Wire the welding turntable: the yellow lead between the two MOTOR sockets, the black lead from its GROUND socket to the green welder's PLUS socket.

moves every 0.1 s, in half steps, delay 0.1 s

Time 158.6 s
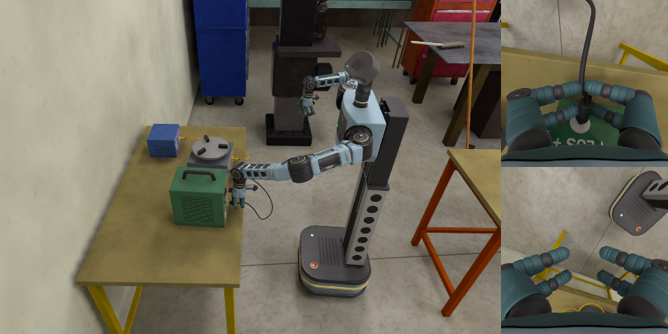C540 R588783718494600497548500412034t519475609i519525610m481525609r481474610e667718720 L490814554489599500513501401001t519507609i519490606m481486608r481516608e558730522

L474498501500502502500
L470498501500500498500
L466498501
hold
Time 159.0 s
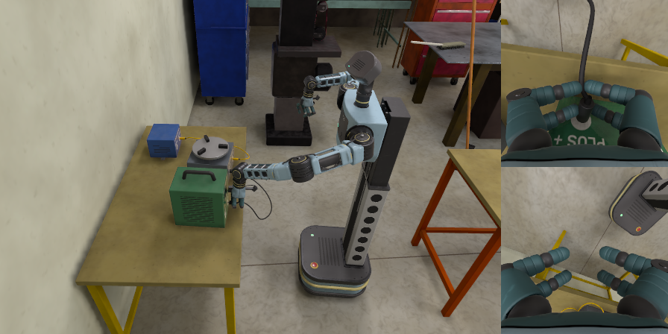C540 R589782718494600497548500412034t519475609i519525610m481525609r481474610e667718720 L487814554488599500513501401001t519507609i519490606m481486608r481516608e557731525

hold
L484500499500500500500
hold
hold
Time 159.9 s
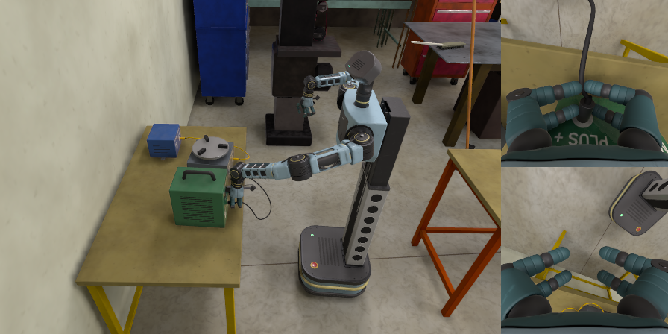C540 R589782718493600497548500412034t519475609i519525610m481525609r481474610e667718720 L487814555488599499513501401001t519507609i519490606m481486608r481516608e557731526

L504500498
L504500498
L504500498
hold
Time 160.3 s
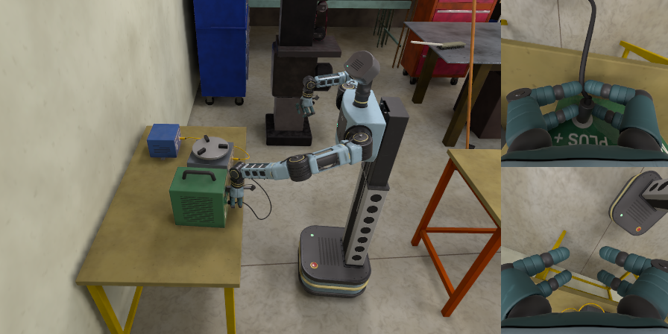C540 R588783718494600497548500412034t519475609i519525610m481525609r481474610e667718720 L487814555490599499514500401001t519507609i519490606m481486608r481516608e557731525

hold
hold
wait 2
L502500498i500515490m500515488
L500500498502500500500t500495494i500509495m500510493r500488492
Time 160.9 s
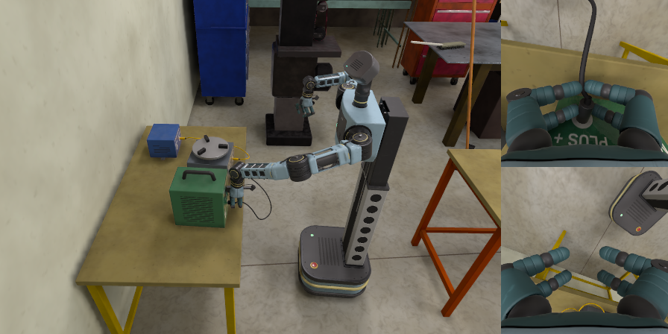C540 R588783718494600497548500412034t519475609i519525610m481525609r481474610e668718720 L487814555490600499514500401001t519507609i519490606m481486608r481516608e557730525

Lt500509500i500495502m500498500r500500499
Lt500518502i500485505m500488503r500510502
Lt500520503i500481507m500487504r500511503
L502498498t500514502i500482505m500487503r500511503
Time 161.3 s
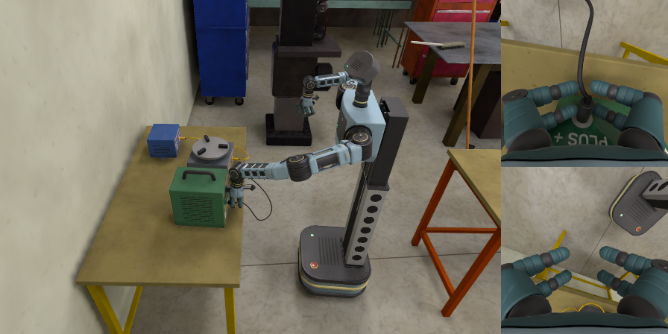C540 R588783718494600497548500412034t519475609i519525610m481525609r481474610e668718720 L487814554491600500514501401026t519522611i519480609m481478610r481522610e557731525

L508484498t500506500i500491502m500494501r500505501
L516466497t500501500i500498500m500498500
L524450497
L532438497500504500500
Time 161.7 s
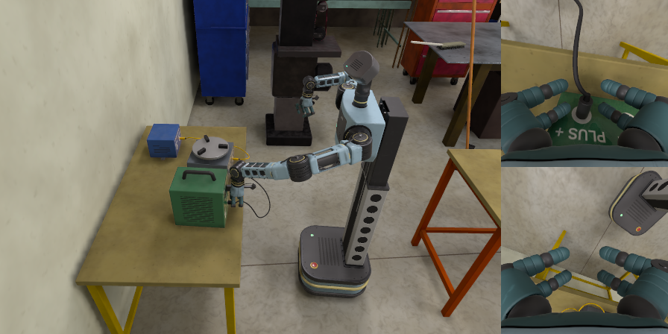C540 R588783718494600497548500412034t519475609i519525610m481525609r481474610e668718719 L489810554490600500514501401038t519527611i519473611m481473611r481527611e558728521

L546430494500512498500i500500501
L560424494498520496500i500500501
L570420493498528496500i500500501
L574422493498530496500i500500499
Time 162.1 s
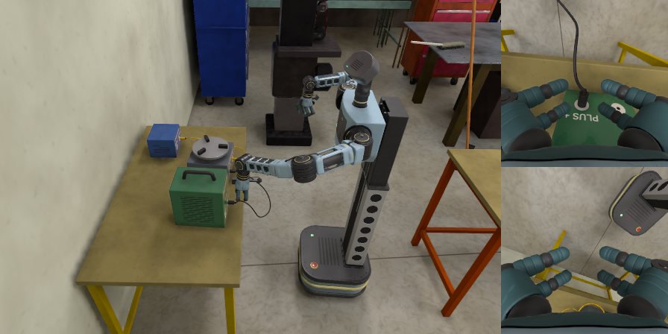C540 R588783718494600497548500412034t519475609i519525610m481525609r481474610e668718720 L497798554491600500504500400038t519527611i519473612m481473611r481527611e561720511

L566432493500528496500i500500499
L552448496500522496500
L532468497500514496500
hold
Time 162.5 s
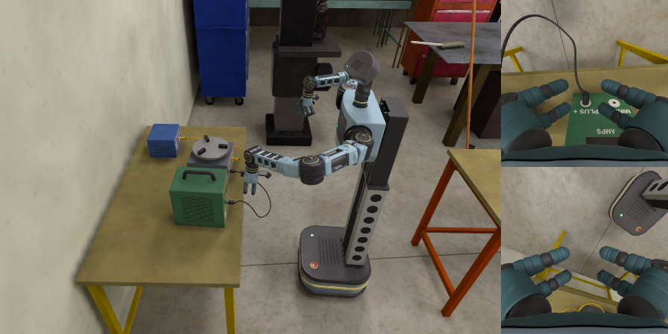C540 R588783718494600497548500412034t519475609i519525610m481525609r481474610e667718720 L506789553492600500491500400038t519527611i519473611m481473611r481527611e566715503

hold
hold
hold
hold
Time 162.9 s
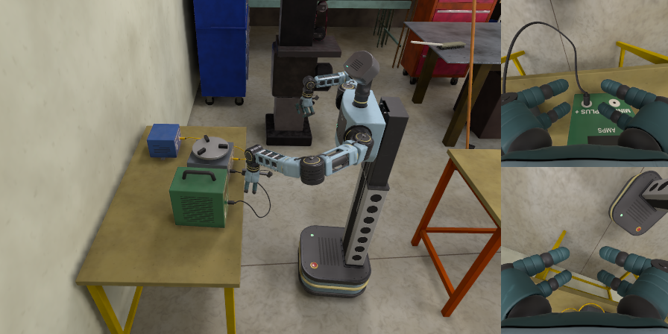C540 R588783718494600497548500412034t519475609i519525610m481525609r481474610e667718720 L507788553493600500490500401038t519527611i519473611m481473611r481527611e566715503

hold
hold
hold
hold
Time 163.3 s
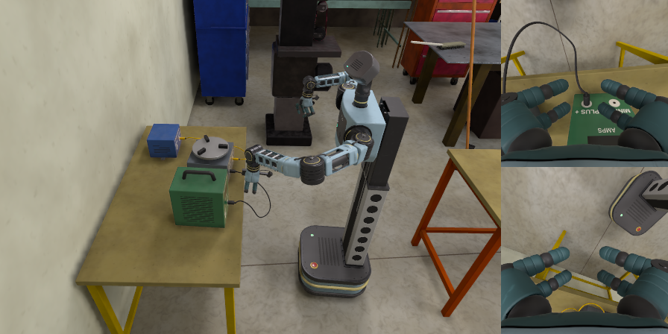C540 R588783718494600497548500412034t519475609i519525610m481525609r481474610e667718720 L507788553493600500490500401038t519527611i519473611m481473611r481527611e566715503

hold
hold
hold
hold
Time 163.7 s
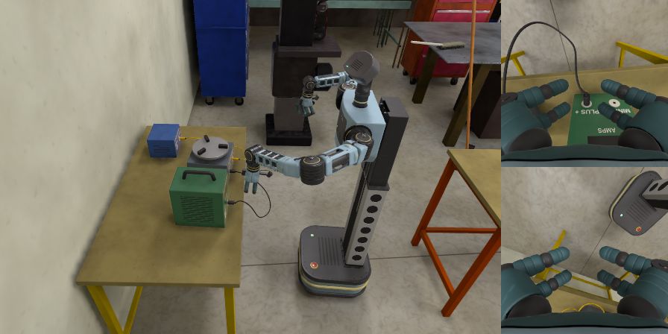C540 R588783718494600497548500412034t519475609i519525610m481525609r481474610e667718720 L507788553493600500490500401038t519527611i519473611m481473611r481527611e566715503

done
